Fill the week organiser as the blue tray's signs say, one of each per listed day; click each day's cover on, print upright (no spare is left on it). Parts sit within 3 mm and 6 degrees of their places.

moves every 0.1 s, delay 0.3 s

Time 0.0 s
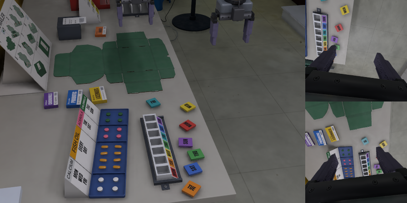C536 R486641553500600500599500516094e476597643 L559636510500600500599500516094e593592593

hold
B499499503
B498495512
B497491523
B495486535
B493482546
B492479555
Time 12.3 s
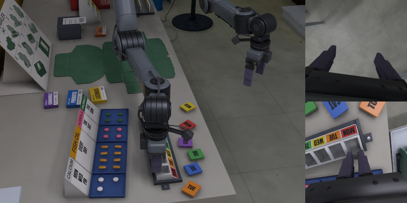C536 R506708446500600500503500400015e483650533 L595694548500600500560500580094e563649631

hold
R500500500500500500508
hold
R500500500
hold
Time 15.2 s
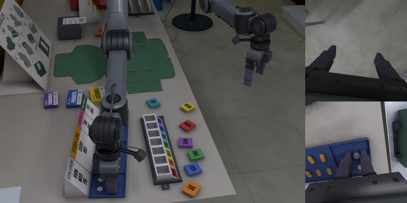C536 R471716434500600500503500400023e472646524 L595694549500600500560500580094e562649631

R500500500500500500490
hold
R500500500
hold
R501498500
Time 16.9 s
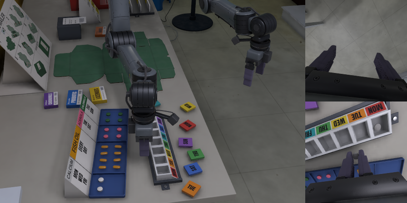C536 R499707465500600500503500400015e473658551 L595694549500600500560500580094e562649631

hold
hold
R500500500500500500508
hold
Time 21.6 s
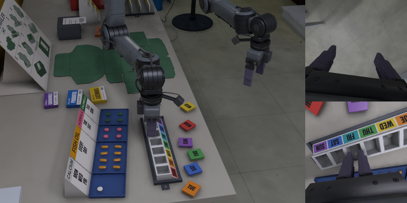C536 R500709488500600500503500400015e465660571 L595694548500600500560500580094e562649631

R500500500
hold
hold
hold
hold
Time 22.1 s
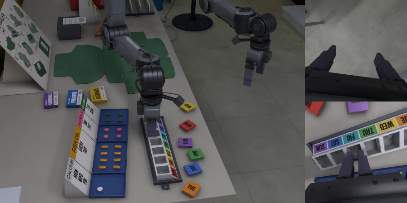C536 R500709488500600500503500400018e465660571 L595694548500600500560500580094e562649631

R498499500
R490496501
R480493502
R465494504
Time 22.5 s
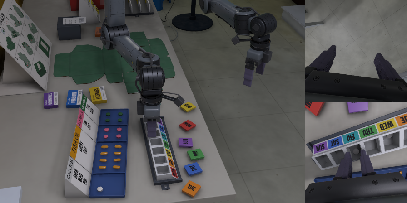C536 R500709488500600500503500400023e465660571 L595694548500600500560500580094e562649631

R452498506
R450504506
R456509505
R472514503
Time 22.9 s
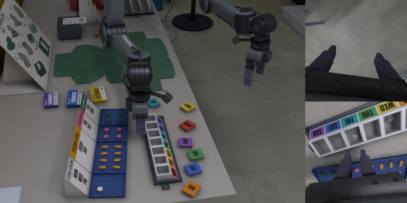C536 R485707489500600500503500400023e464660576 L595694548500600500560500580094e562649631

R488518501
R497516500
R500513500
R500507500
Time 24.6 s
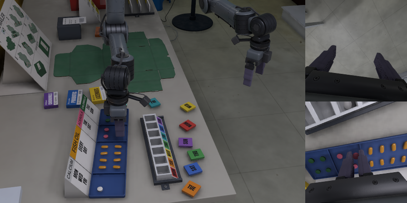C536 R477708483500600500503500400015e465660572 L595694549500600500560500580094e562649631

R548501456
R543503467
R532507481
R518508494
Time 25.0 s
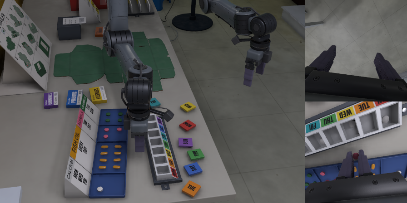C536 R496707462500600500503500400015e473657548 L595694548500600500560500580094e562649631

R507505500
hold
hold
hold
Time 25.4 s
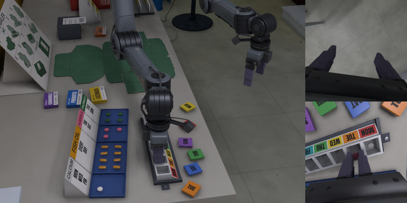C536 R505709457500600500503500400015e478655542 L595694549500600500560500580094e562649631

R500500500500500500508
hold
hold
hold
R495498506
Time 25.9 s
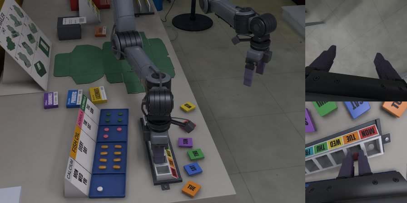C536 R505709457500600500503500400016e479655542 L595694549500600500560500580094e562649631

R488494516
R477494530
R467497543
R460500551e477510554
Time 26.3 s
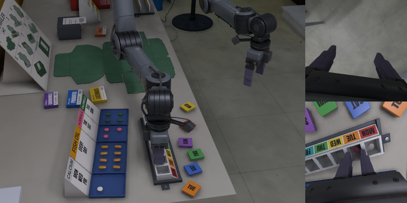C536 R504708458500600500503500400023e476656545 L595694548500600500560500580094e562649631

R458501554
R459501553
R460502551
R467508542
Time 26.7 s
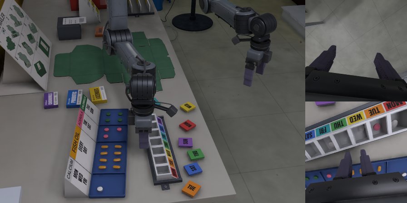C536 R489707478500600500503500400023e466660568 L595694548500600500560500580094e562649631

R479518528
R490521513
R496518504
R499511500
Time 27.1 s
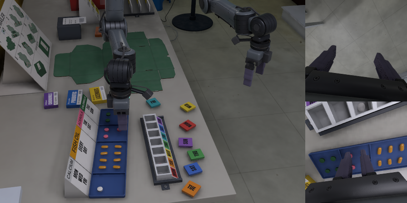C536 R473709498500600500503500400023e464659588 L595694549500600500560500580094e562649631

R500505500
hold
hold
hold
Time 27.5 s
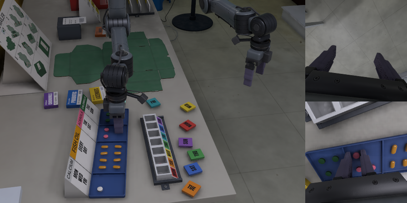C536 R471716500500600500503500400023e466658590 L595694548500600500560500580094e562649631

R500500499500500500490
hold
R500500500
hold
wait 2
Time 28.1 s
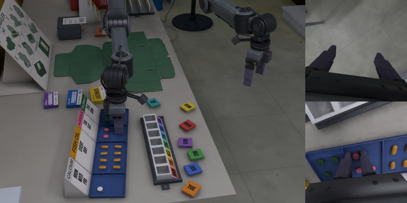C536 R472716500500600500503500400023e466658590 L595694548500600500560500580094e562650631

R501493500
R503482499
R513477497
R531480495
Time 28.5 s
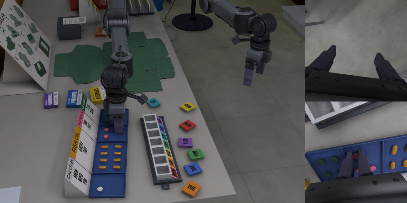C536 R472716500500600500503500400015e466658590 L595694548500600500560500580094e562650631

R545488495
R551496496
R545502498
R530507500
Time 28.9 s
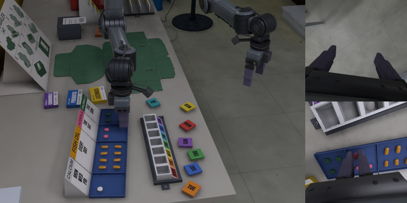C536 R481707498500600500503500400015e460659585 L595694548500600500560500580094e562650631

R515507501
R505504501
R501501500
hold
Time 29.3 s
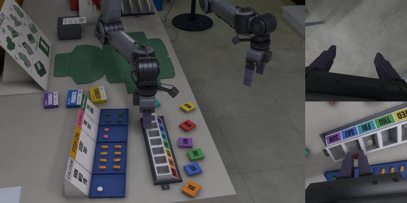C536 R498708498499600500503500400015e460660579 L595694548500600500560500580094e562650631

hold
R500500500500500500508
hold
hold
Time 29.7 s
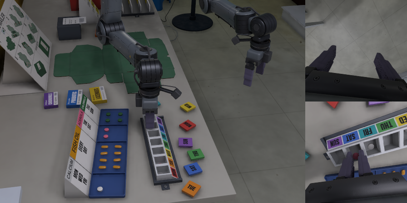C536 R498709498500600500503500400015e460660579 L595694548500600500560500580094e562650631

hold
hold
Re496500496
Re492500492
Re491500490
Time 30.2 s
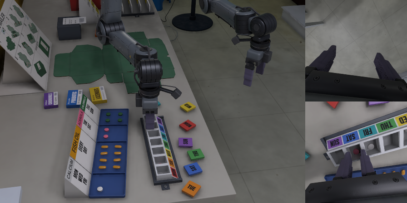C536 R498709498500600500503500400023e460660579 L595694548500600500560500580094e562650631

Re492499489
Re492499489
R494497503
R485493508e486497505
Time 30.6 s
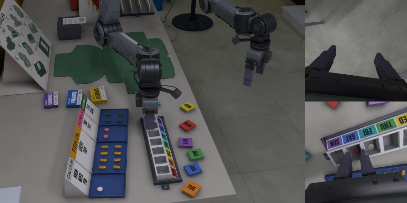C536 R498709498500600500503500400023e457659575 L595694548500600500560500580094e562650631

R472493516e483495518
R459497523e485493534
R453502526
R454506526
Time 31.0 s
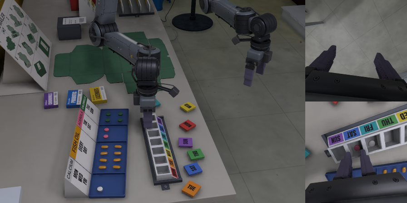C536 R494707500500600500503500400023e451658578 L595694548500600500560500580094e562649631

R467511519
R483517509
R494518503e517502505
R499516500e512502500
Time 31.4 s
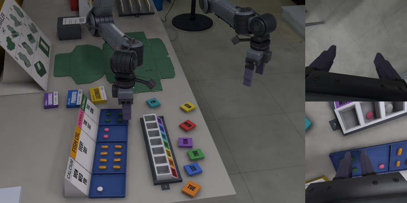C536 R474708511500600500503500400023e453655596 L595694549500600500560500580094e562649631

R499510500e507502499
R500504500e502501499
hold
hold
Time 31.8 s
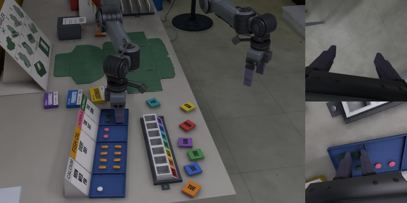C536 R471716513500600500503500400023e459656597 L595694548500600500560500580094e562650631

R500500500500500500490
hold
hold
hold
hold
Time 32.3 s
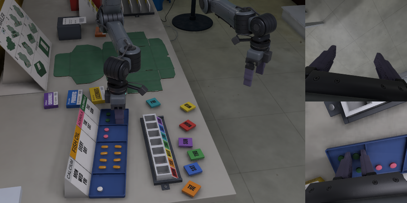C536 R471716513500600500503500400020e459656597 L595694548500600500560500580094e562650631

R501491498
R503478495
R510475482
R521482465
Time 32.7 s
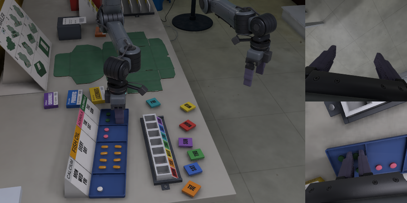C536 R471716513500600500503500400015e457656596 L595694549500600500560500580094e562650631

R532490451
R538496447
R541499450
R543501454
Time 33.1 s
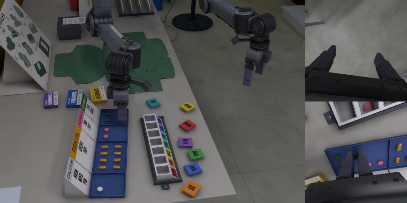C536 R478707502500600500503500400015e450658579 L595694549500600500560500580094e562650631

R538503466
R528507481
R515508493
R506504500
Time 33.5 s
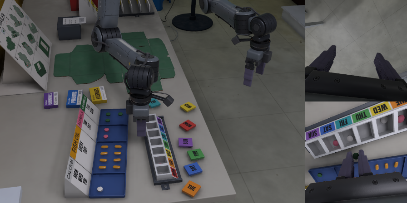C536 R496707480500600500503500400015e463659557 L595694548500600500560500580094e563650631

hold
hold
R500500500500500500508
hold
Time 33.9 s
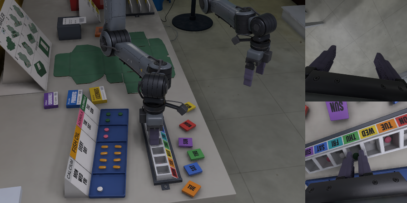C536 R502709477500600500503500400015e467659555 L595694549500600500560500580094e562650631

hold
hold
hold
hold
hold
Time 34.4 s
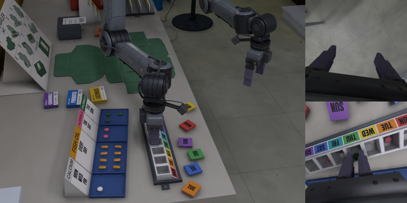C536 R502709477500600500503500400023e467659555 L595694548500600500560500580094e562650631

hold
Re498499494
Re497498490
Re497497489
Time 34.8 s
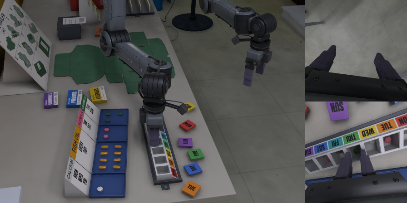C536 R502709477500600500503500400023e467659555 L595694548500600500560500580094e562650631

R498499502
R492496512
R483493525
R472495539e461499528
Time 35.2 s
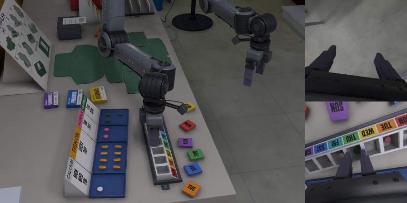C536 R502709478500600500503500400023e465658552 L595694548500600500560500580094e562649631

R465499550e458497541
R462501555e461494550
R462501555e467490554
R463502553e477487557
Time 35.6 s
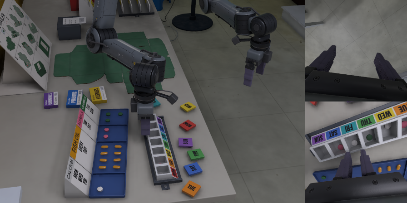C536 R491707493500600500503500400023e449658564 L595694548500600500560500580094e562649631

R467505548500500500500
R477513534
R488520519
R496520506
